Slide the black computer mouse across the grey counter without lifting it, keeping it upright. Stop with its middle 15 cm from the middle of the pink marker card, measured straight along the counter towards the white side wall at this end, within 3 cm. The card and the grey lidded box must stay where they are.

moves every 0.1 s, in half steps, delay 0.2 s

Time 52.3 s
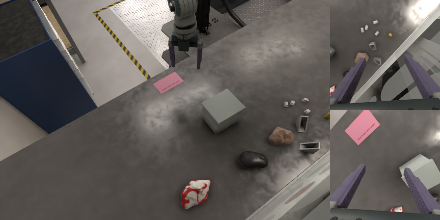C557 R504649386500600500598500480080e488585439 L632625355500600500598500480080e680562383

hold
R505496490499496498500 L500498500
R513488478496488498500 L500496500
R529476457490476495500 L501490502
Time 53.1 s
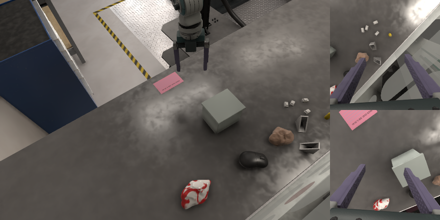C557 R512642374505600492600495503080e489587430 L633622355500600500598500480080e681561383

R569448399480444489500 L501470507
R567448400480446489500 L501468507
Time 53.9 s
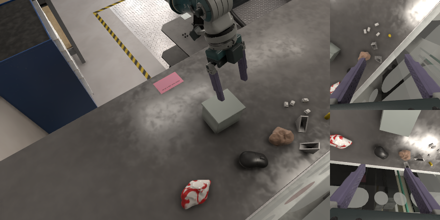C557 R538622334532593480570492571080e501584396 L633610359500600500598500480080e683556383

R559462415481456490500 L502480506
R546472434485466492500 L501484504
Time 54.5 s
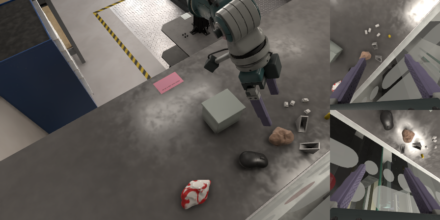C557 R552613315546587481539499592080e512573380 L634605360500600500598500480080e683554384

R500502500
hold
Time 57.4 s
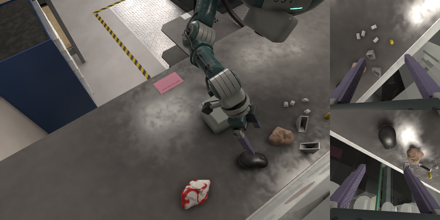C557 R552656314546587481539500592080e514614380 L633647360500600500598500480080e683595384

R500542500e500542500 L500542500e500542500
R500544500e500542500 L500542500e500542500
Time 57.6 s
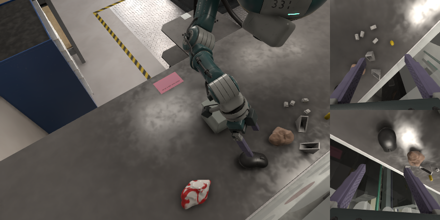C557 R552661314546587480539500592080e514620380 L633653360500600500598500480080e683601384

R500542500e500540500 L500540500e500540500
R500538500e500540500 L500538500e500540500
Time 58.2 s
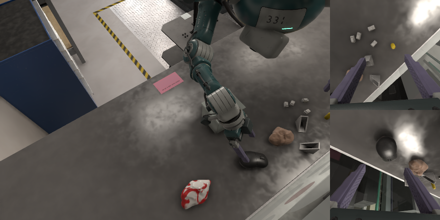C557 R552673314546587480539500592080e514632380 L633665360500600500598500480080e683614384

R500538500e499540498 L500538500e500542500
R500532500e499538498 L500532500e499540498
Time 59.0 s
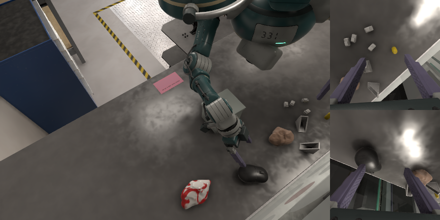C557 R552683314546587480539500592080e513642379 L633675360500600500598500480080e683624383

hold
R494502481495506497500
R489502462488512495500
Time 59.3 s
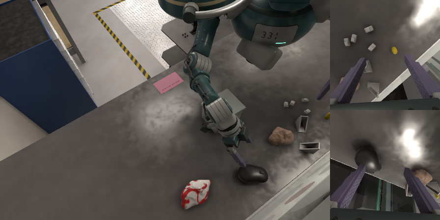C557 R552683314546587480539500592080e513642379 L633675360500600500598500480080e683624383

R487502451484516493500
R490506451484516493500
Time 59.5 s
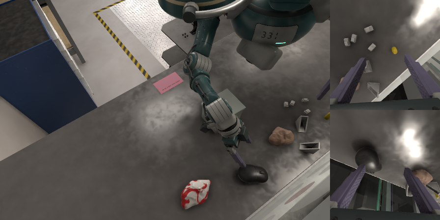C557 R551683312546586478541502591080e514642379 L633675360500600500598500480080e683624383

R500524460489510496500
R511542472
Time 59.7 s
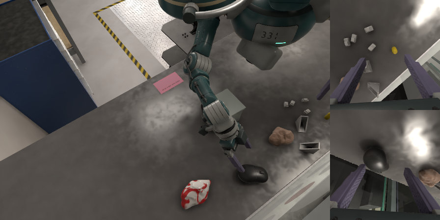C557 R550683307547583470546506589080e514643379 L633675360500600500598500480080e683624383

R518554482497502500500
R518556484
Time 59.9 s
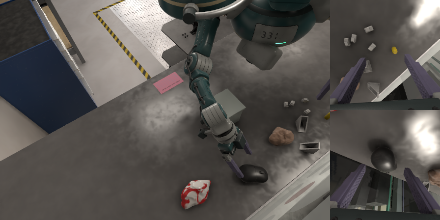C557 R550686304547582467548508587080e516642378 L633675360500600500598500480080e683624383

R514546488
R508530491
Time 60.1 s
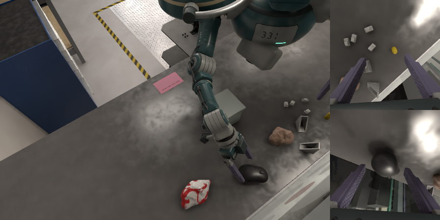C557 R552690302547581466549508587080e518643378 L633675360500600500598500480080e683624383

hold
hold
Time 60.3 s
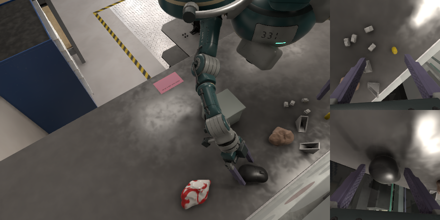C557 R553696301547581466549508587080e522642377 L633675360500600500598500480080e683624383

R500500500
R500502500501500502481
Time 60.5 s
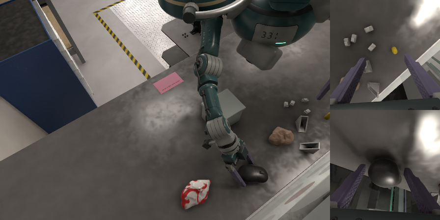C557 R554697301547581465549508587080e522641376 L633675360500600500598500480080e683624383

hold
R500500500
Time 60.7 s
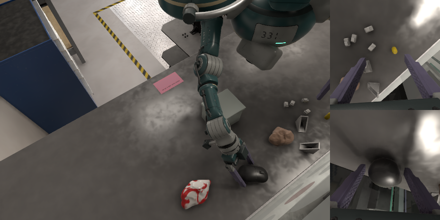C557 R554697301547581465549509587080e522642376 L633675360500600500598500480080e683624383

hold
hold
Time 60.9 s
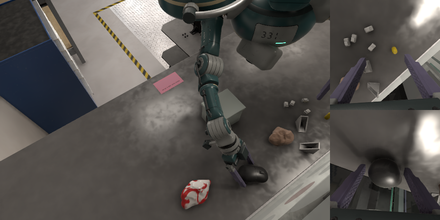C557 R554697300546582466549508587080e523641376 L633675360500600500598500480080e683624383

hold
hold
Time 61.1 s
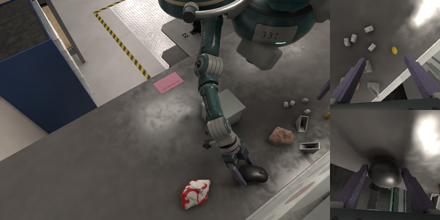C557 R554697301546582466549509587067e523641376 L633675360500600500598500480080e683624383

hold
R500500500500500500493
R500500500500500500504
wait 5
R494502505
R484504512
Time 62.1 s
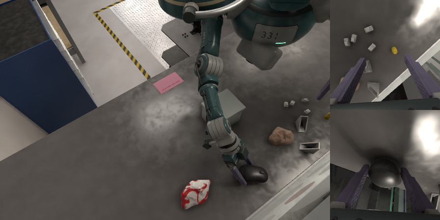C557 R554697301546582466549509587066e523641376 L633675360500600500598500480080e683624383

R467506523500498500500
R446508536500496500500
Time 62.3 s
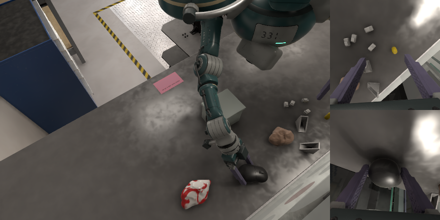C557 R553697301547582466549509587066e522642376 L633675360500600500598500480080e683624383

R427506544502496499500
R414506550503496500500
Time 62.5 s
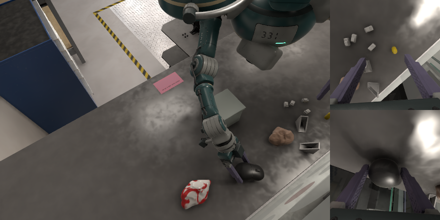C557 R550697303547581465548509587066e519644379 L633675360500600500598500480080e683624383

R411506553
R409506554
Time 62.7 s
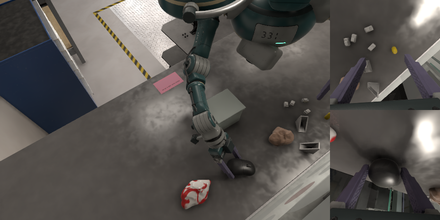C557 R540697308548581466547509588066e510648385 L633675360500600500598500480080e683624383

R411506556
R409506557
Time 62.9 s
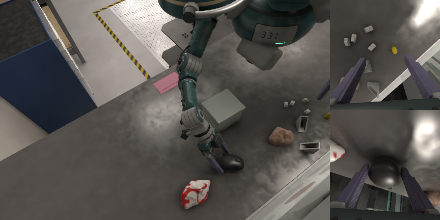C557 R531697313548581466547509588066e504650389 L633675360500600500598500480080e683624383

R411506559
R412506560
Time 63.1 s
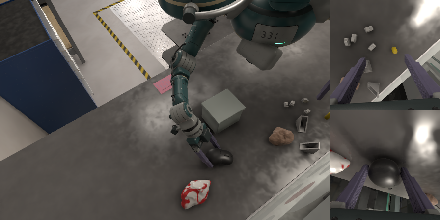C557 R525697317548581466547509588066e501651392 L633675360500600500598500480080e683624383

R415506560503502503500
R416506562503504503500
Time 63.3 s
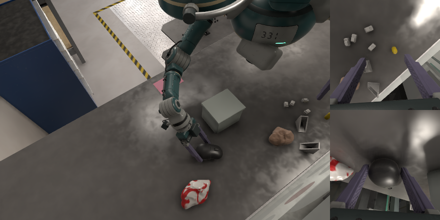C557 R516697323548581466547509588066e496651397 L633675360500600500598500480080e683624383

R417504566503506500500
R418504568503506500500
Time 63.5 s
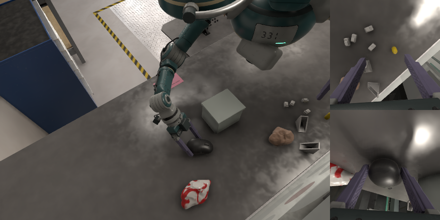C557 R508697328548581466548509587066e492651402 L633675360500600500598500480080e683624383

R420504569503508500500
R421504571501508502500
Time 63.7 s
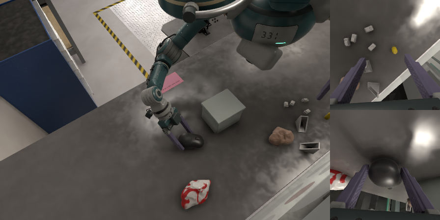C557 R500697335547581465550509586066e488650408 L633675360500600500598500480080e683624383

R424504571501510502500
R424504574501510502500
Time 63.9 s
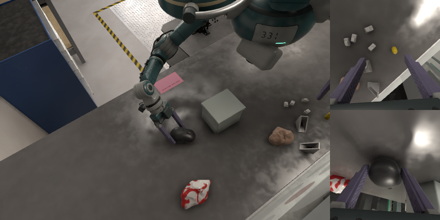C557 R492697341546581464552509585066e485649414 L633675360500600500598500480080e683624383

R425504575503512500500
R426504577504512502500
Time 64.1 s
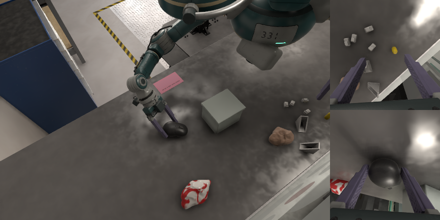C557 R483697350545581461556509583066e481647423 L633675360500600500598500480080e683624383

R429504577503514503500
R430504578501514502500
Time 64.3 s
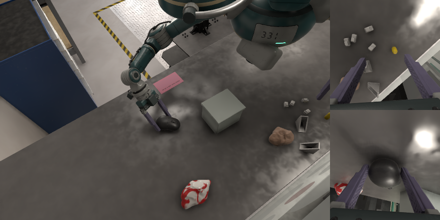C557 R476697357543581460559508580066e480644428 L633675360500600500598500480080e683624383

R433504579501516502500
R433504579503516500500
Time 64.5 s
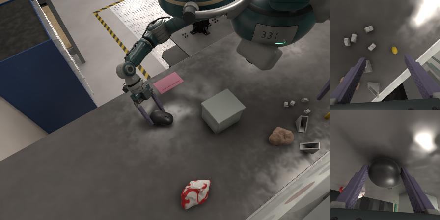C557 R471697362541581458562509578066e479643431 L633675360500600500598500480080e683624383

R436504582503518500500
R437504583503518500500
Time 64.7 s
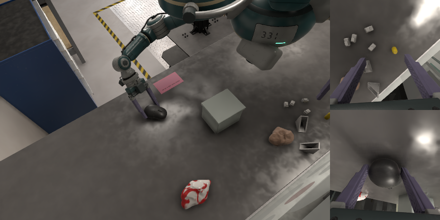C557 R465697370539581456566509574066e478641436 L633675360500600500598500480080e683624383

R443504578504518502500
R451504569503518500500
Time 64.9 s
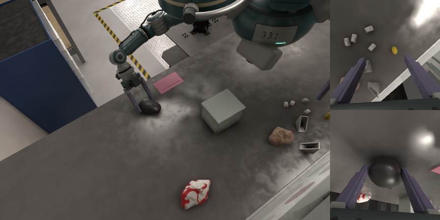C557 R457697380536581453572509569066e479639442 L633675360500600500598500480080e683624383

R462504554501514502500
R473504539501510502500
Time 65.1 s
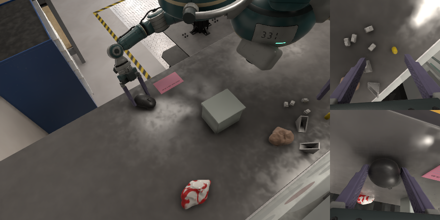C557 R453697385533581452575508566066e479639443 L633675360500600500598500480080e683624383

R486504523
hold
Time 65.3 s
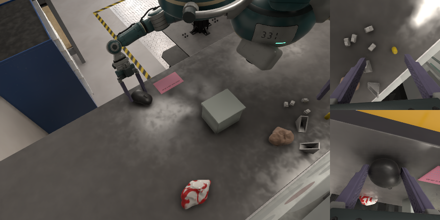C557 R450697390531581450577509563066e479639445 L633675360500600500598500480080e683624383

hold
R500504503
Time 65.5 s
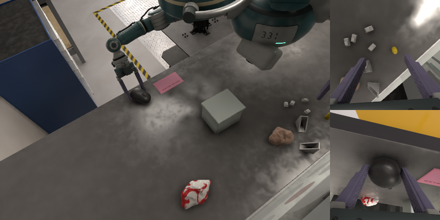C557 R448697392530581450578509562066e479639446 L633675360500600500598500480080e683624383

hold
R500500500500500500500
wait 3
R500500500500500500514
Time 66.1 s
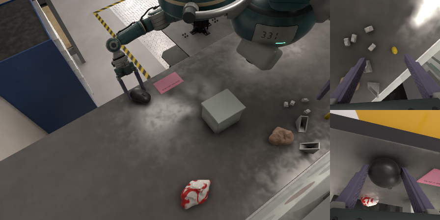C557 R448697392530581450578509562066e479638446 L633675360500600500598500480080e683624383

hold
hold
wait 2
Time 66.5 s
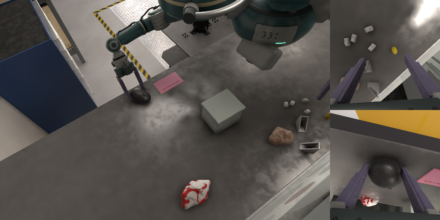C557 R448697392530581450578509562068e479638446 L633675360500600500598500480080e683624383

hold
hold
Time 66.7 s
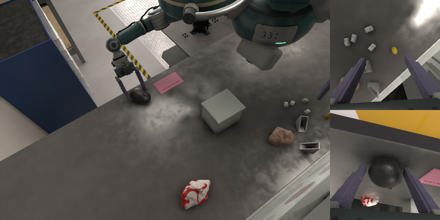C557 R448697392530581450578509562080e479638446 L633675360500600500598500480080e683624383

R497488505
R492470515502502499500
R485444526
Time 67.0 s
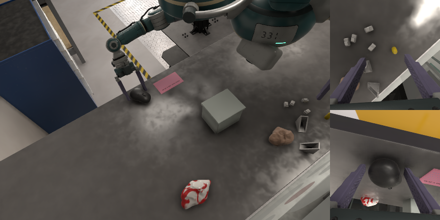C557 R448697392530581450578509562080e479638446 L633675360500600500598500480080e683624383

R481424533
R479412534
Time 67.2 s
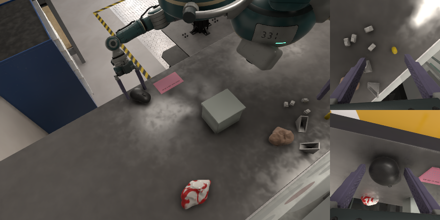C557 R448694393530581450578508561080e479637447 L633675360500600500598500480080e683624383

R479410534
R482422531
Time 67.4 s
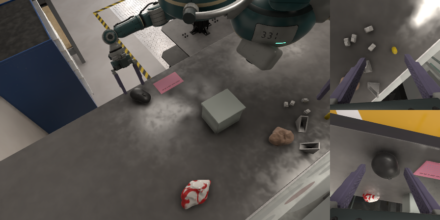C557 R446687396530582450579508561080e478635448 L633675360500600500598500480080e683624383

R487438525
R493464514
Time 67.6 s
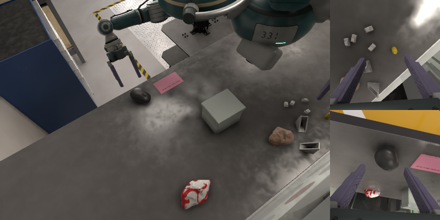C557 R444678399530582450579508561080e478631449 L633675360500600500598500480080e683624383

hold
hold
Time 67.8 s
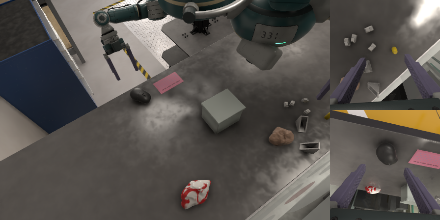C557 R442671402530582450579508561080e477628449 L633675360500600500598500480080e683624383

R500500500
hold
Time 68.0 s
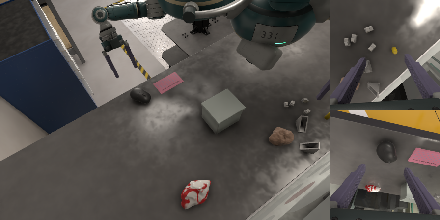C557 R442670403530582451579508561080e476628449 L633675360500600500598500480080e683624383

hold
hold
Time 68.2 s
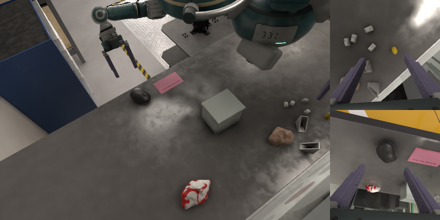C557 R442670403530582451579508561080e476628448 L633675360500600500598500480080e683624383

hold
hold
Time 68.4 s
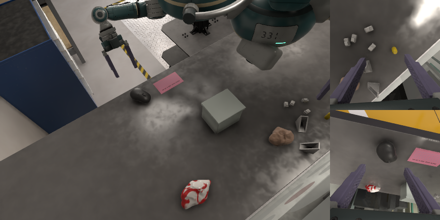C557 R442670403530582451579508561080e476628448 L633675360500600500598500480080e683624383

hold
hold
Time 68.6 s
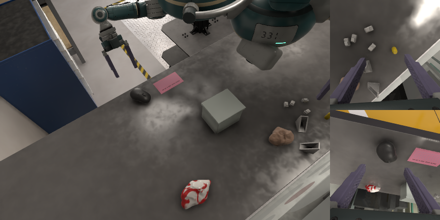C557 R442670403530582451579508561080e476628448 L633675360500600500598500480080e683624383

hold
hold
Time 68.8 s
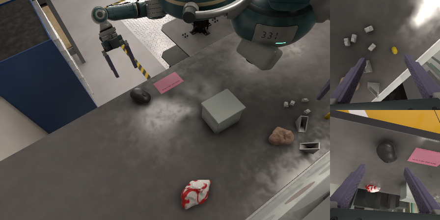C557 R442670403530582451579508561080e476628448 L633675360500600500598500480080e683624383

done
